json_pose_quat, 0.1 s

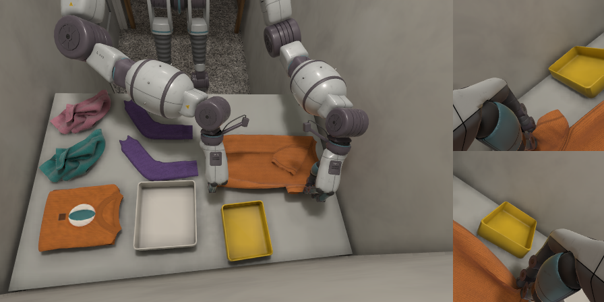R 788 67 48, 6 -2 -100, 100 -7 6, 0, tips 21 48 154, 36 59 154, 7 62 155. L 856 373 83, 7 -1 -100, -98 19 -7, 0, tips 21 -46 154, 32 -63 155, 6 -63 154. Base. Camera 1022 -30 822, -40 18 -90, 14 98 13
{"right": {"position": [0.788, 0.067, 0.048], "rotation": [0.028, 0.732, 0.680, 0.016], "gripper": 0.000, "thumb": [0.021, 0.048, 0.154], "index": [0.036, 0.059, 0.154], "middle": [0.007, 0.062, 0.155]}, "left": {"position": [0.856, 0.373, 0.083], "rotation": [0.022, -0.637, 0.770, -0.028], "gripper": 0.000, "thumb": [0.021, -0.046, 0.154], "index": [0.032, -0.063, 0.155], "middle": [0.006, -0.063, 0.154]}, "base": [0.000, 0.000, 0.000]}

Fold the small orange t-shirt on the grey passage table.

{"right": {"position": [0.782, 0.067, 0.051], "rotation": [0.038, 0.729, 0.683, 0.027], "thumb": [0.025, 0.079, 0.142], "index": [0.029, 0.045, 0.147], "middle": [0.007, 0.052, 0.150]}, "left": {"position": [0.838, 0.374, 0.095], "rotation": [0.031, -0.651, 0.758, -0.033], "thumb": [0.025, -0.078, 0.141], "index": [0.028, -0.042, 0.146], "middle": [0.007, -0.055, 0.150]}}
